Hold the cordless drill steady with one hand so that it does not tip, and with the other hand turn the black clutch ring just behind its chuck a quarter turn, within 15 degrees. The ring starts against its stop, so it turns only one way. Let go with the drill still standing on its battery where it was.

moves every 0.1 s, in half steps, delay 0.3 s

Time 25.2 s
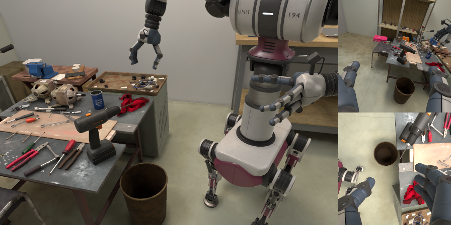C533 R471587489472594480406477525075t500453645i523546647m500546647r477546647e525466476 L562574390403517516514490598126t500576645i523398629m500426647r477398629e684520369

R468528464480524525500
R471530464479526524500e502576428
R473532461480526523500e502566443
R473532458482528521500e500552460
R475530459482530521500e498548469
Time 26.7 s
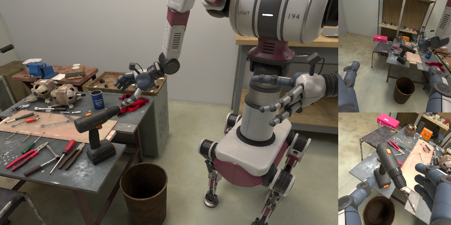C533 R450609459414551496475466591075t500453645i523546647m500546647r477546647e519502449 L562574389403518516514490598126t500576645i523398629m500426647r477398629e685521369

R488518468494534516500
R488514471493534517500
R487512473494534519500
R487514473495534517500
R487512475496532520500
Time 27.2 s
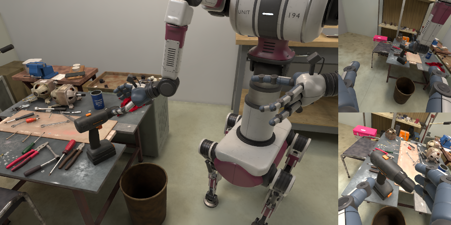C533 R446614451410538521510471595075t500453645i523546647m500546647r477546647e515513447 L562574390403517516514490598126t500576645i523398629m500426647r477398629e684520369

R487508478494532522500
R489508479494532522500
R487506481494530522500
R490504484493528523500
R491502486493526523500
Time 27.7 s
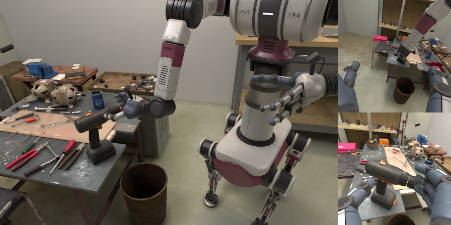C533 R443616445415524548544481588075t500453645i523546647m500546647r477546647e514530446 L562574390403518516514490598126t500576645i523398629m500426647r477398629e684520369

R491504489493522520500
R492502493494516516500
R497500495496510510500
R498500496498504506500
hold
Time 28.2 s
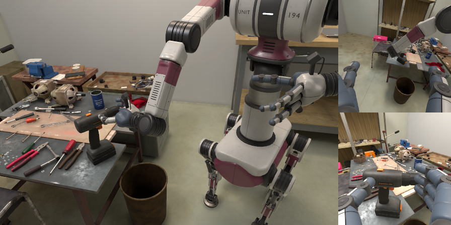C533 R441618442426512566567496575075t500453645i523546647m500546647r477546647e513550448 L562574390403518516514490598126t500576645i523398629m500426647r477398629e684520369

hold
R500500500500500500500
hold
hold
R500506500 L500506500
R500518500e490514499 L500518500e498514496
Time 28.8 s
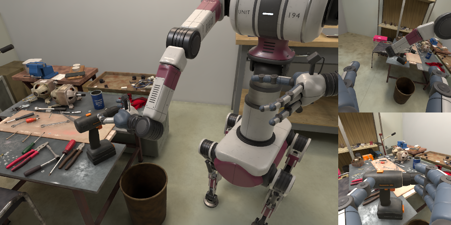C533 R440618442428511569569500572075t500453645i523546647m500546647r477546647e513556450 L562574390403517516514490598126t500576645i523398629m500426647r477398629e684520369

R500534500501500498500e480520493 L498532499501500498500e497530492
R500550500e474526488 L498546496e496544489
R500558500503500500500e472536489 L500556497501500498500e495550485
R500558500e472538486 L500556500e493552483
R499552502e472530483 L499552502e495552482
R500544500e472518481 L498544499502500501500e499548486
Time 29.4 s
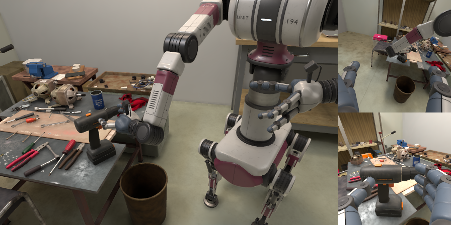C533 R441625442428511569569499572075t500453645i523546647m500546647r477546647e510561449 L562581389403518516514489598126t500576645i523398629m500426647r477398629e683526367

R500540500501500498500e470516479 L500540500503500500500e502546486
R500542500e470522479 L500542500e499548486
R500544500e470522479 L500542500e498546485
R500542500e469522478 L500544500e487536481
R500538500e467520479 L498552499501500498500e479532476
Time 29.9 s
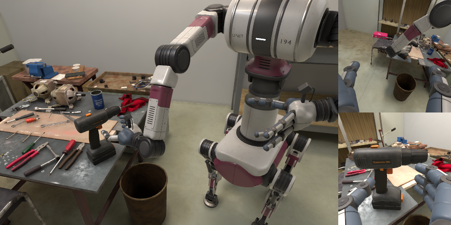C533 R441639442428510569569498572075t500453645i523546647m500546647r477546647e502568444 L562595389403518516514488598126t500576645i523398629m500426647r477398629e682539363

R500536500e467520479 L495568496507500495500e474542472
R498532499499502502500e466518481 L497578495509500492500e477556472
R498524499497500503500e465512480 L497574497511500491500e487560475
R497512497497500503500e466502484 L498552499508500494500e498552485
R498498499e478496494 L498522499e501528493
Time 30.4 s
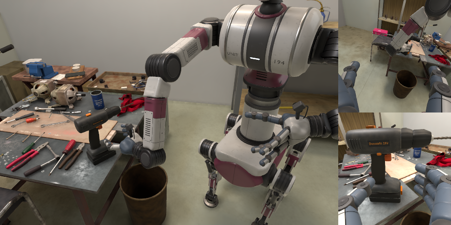C533 R441650442428510569569497572075t500453645i523546647m500546647r477546647e494574439 L562609389403520517514485598126t500576645i523398629m500426647r477398629e678550357

R498492499499502502500 L500504500
hold
hold
hold
R490506494
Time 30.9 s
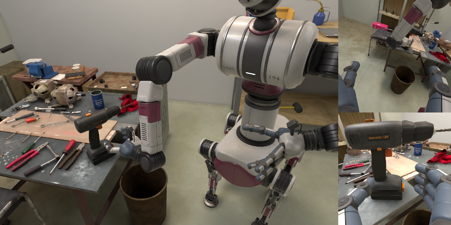C533 R440652441428511569569500572075t500453645i523546647m500546647r477546647e487574436 L561620388404523518513480597126t500576645i523398629m500426647r477398629e677560353

R476506487500504500500
R461514481500506500500
R448516481500508500500
R440514493500508500500
R438514507500506500500
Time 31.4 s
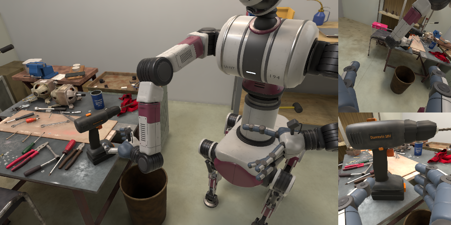C533 R438653440429511570570500571075t500453645i523546647m500546647r477546647e487577436 L561620388404523518513480597126t500576645i523398629m500426647r477398629e677560353

R443514522501504498500t500504500i500498500m500498500r500498500
R450510533t500503500i500497500m500497500r500497500
R459508538t500505500i500495500m500495500r500495500
R467506535i500498500m500498500r500498500
R478506526t500513499i500493500m500493500r500493500
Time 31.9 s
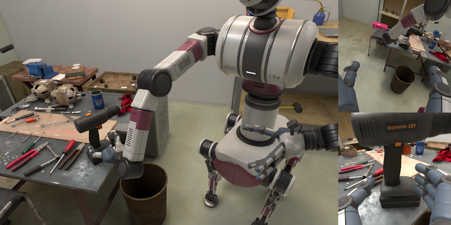C533 R423656440435510575575500566074t500453645i523546647m500546647r477546647e485588440 L561620388404523518513479597126t500576645i523398629m500426647r477398629e677560353

R487504515t500502500i500498500m500498500r500498500
R493502508t500511498i500492499m500492499r500492499
Rt500497500i500499500m500499500r500499500
hold
Rt500503501i500496501m500496501r500496501
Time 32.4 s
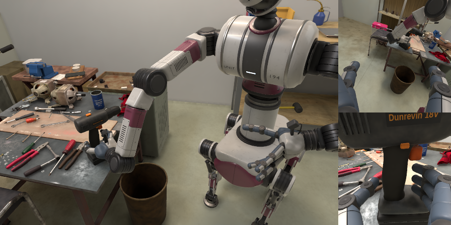C533 R415658448434510575575499566059t500462645i523539647m500539647r477539647e481589444 L561620388404523518513479597126t500576645i523398629m500426647r477398629e677560353

Ri500495500m500495500r500495500
Rt500505500
Rt500505500i500495500m500495500r500495500
Rt500505500i500495500m500495500r500499500
Rt500501500i500499500m500495500
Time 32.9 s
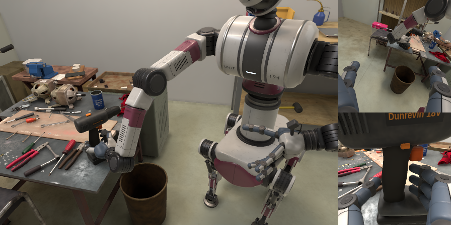C533 R415658448434510575575499566050t500465645i523534647m500534647r477534647e481589444 L561620388404523518513479597126t500576645i523398629m500426647r477398629e677560353

Ri500501500m500495500
Rt500511497i500494499m500495499r500494499
Rt500522494i500488498m500491498r500488498
Rt500530489i500483496m500486496r500484496
Rt500528490m500485496
Rt500528490i500483496r500483496
Rm500485496
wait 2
R501496498 L497498497501500498500t500492500m500509500
R501490498 L494492495503502497500t500488500m500512500
R500478500 L491486489504502495500t500489500m500511500
R500468500 L489480485505500494500t500491499m500511499
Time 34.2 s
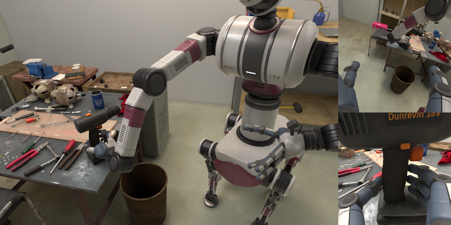C533 R415658448434510575575499566042t500469645i523532647m500529646r477533646e481589444 L561620388404523518513479597126t500576645i523398629m500426647r477398629e677560353

R501460498 L486474482505500494500t500493500m500511500
R507462495 L483472483508502494500t500493500m500511500
R516458488 L482476481509502492500t500494500m500512500
R527454478503500500500 L482476481507502492500t500493499m500505500
R538454472503492500500 L483474483507502492500t500493499m500505500
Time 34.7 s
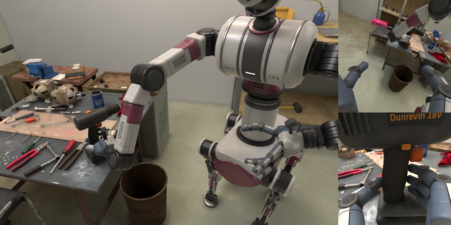C533 R415654448434511574575500566042t500469645i523532647m500529646r477532646e480583444 L558616385406527520513475596100t500561645i523398629m500444647r477398629e677557354

R543462472503482500500 L483474483507502492500t500492499m500503500
R545468470503474500500 L483474480507502492500t500494500m500501500
R546470469503468500500 L483474480508502494500i500502502m500512499r500502502
R546472469503466497500 L482474481509502492500t500499500i500499500m500501500r500499500
R548474470503466497500 L482476481508502491500t500497500
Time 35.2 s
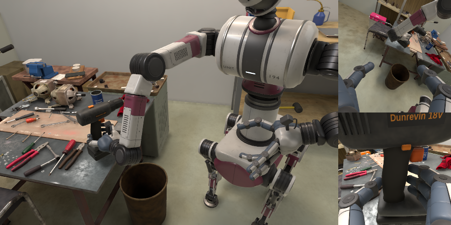C533 R422645442429511570570501571042t500469645i523532647m500529646r477532646e481571441 L553609381408532524513467594080t500552645i523398629m500454647r477398629e676553354

R548478470503468500500e534464477 L482474481508500491500t500497500
R549478468503468500500 L483474480508500491500t500497500m500498500
R549476468503466500500 L483474480507502492500
R548478470503466500500 L480474483507502492500e459452517
R548480470504466498500 L480476483507500492500e476476509
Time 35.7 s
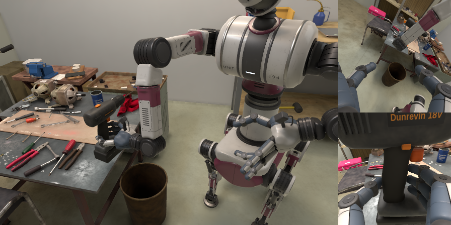C533 R433639433411511545545501589042t500469645i523532647m500529646r477532646e488559436 L547602375411537528512460591073t500548645i523398630m500457647r477398630e663533355

R547480467504466498500 L480476480508500494500e486488504
R547478467503466500500 L482474481508502494500e487492502
R546480469503466500500 L482476481508502491500e485492502
R546480469503466503500 L479474482508502491500e480488504
R546482471503466503500 L479476482507502492500e475486504
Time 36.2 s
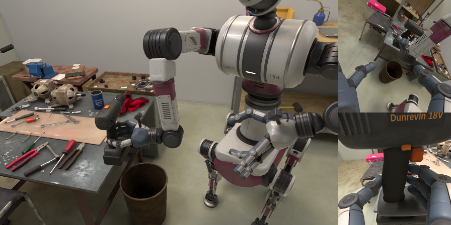C533 R445635424402511514514501599042t500469645i523532647m500529646r477532646e497551432 L542596370415541532510453588072t500546645i523398630m500456647r477398630e653522359

R546482469503466500500 L479476482508502494500e473484506
R546480469503466500500 L479474484508500494500e469484508
R545482470503466503500e521492492 L478476483507500492500e465484507
R543484469503466503500e500496500 L477478480507502492500e461480508
R543482469502466501500e500494503 L477478480507502492500e458480511
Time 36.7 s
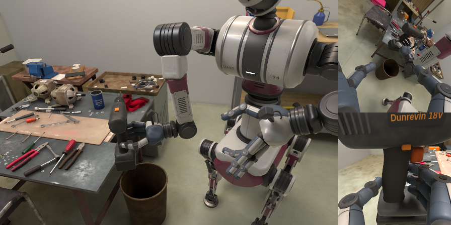C533 R457632414402511482482501598042t500469645i523532647m500529646r477532646e505546428 L536589365419545537508447584072t500546645i523398630m500456647r477398630e647518360

R545480470502464501500e517490496 L478476483507502492500e460482510
R546482469503464503500e518492497 L478476483507502492500
R545484467503466503500e502494504 L476480482508500494500
R543482466502466501500e500492506 L472480483508500494500
R545482467502464501500e496492507 L473480485507502492500
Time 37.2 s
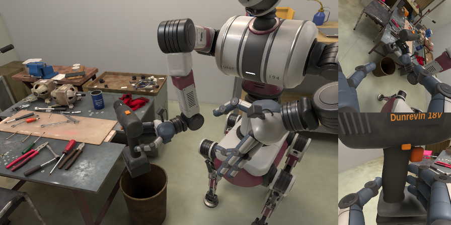C533 R470629405413511451451501587042t500469645i523532647m500529646r477532646e508544427 L530583360423549541505441580072t500546645i523398630m500456647r477398630e637513364

R543482466503464503500e492492509 L475482483507502492500
R542484468502466501500e500492506 L472484483507502492500
R542484468500466503500e496490507 L470486482508502494500
R545482467500464503500e494490510 L471486485508502494500
R543482469500464503500e484490515 L468492488507500492500
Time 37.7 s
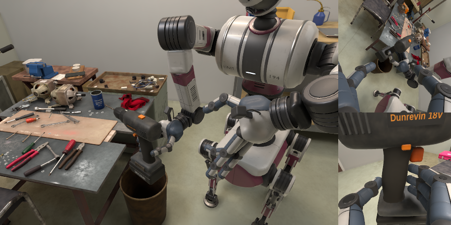C533 R482627395433511426426501567042t500469645i523532647m500529646r477532646e507542429 L522579356427551546502435576072t500546645i523398630m500456647r477398630e626512365

R543484466500464503500e489488512 L465498488507500492500
R542484465500464503500e502486507 L467504489507502492500
R543484466502464504500e501486508 L470510492508502494500
R543482466502466504500e490486515 L472516499508502494500
R542482465500466503500e496486510 L473522503507500492500
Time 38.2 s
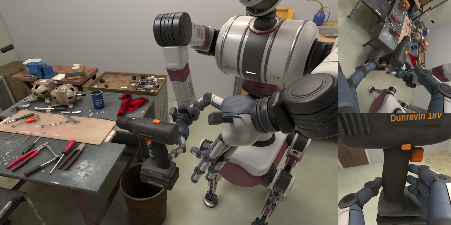C533 R493624386460511409408502540042t500469645i523532647m500529646r477532646e504540431 L513576351432553551498430571072t500546645i523398630m500456647r477398630e613516366

R542482465499464502500e511486502 L479526506507500492500
R540484466500466503500e521488497 L485526505505502494500
R536484471500470503500 L489522506504502495500
R531486477500474503500 L492520509504500495500
R523488483500482503500 L495514509504500495500
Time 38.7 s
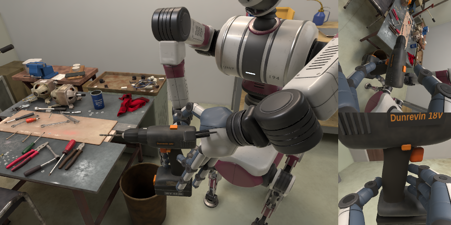C533 R505622376492511401400501509042t500469645i523532647m500529646r477532646e504537433 L506582351437554556494425566072t500546645i523398630m500456647r477398630e602524364

R515490489499490504500e492500506 L497508503
R505490497497494503500e489502506
R502492501e495502503 L500498503
Re503500500
L503498503
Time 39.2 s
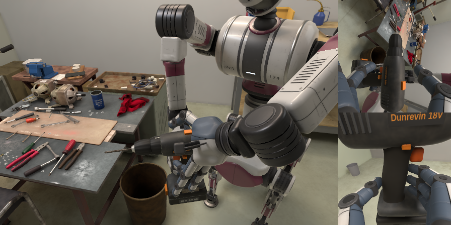C533 R513621369512511401401501488042t500469645i523532647m500529646r477532646e505535433 L504587352440555558492423563072t500546645i523398630m500456647r477398630e598528364

R500490503499502504500 L500500503
L495504509
R502492501499500504500 L488510516501500498500
L480518525
L474524530500500497500t500497500i500499499m500502500r500499499
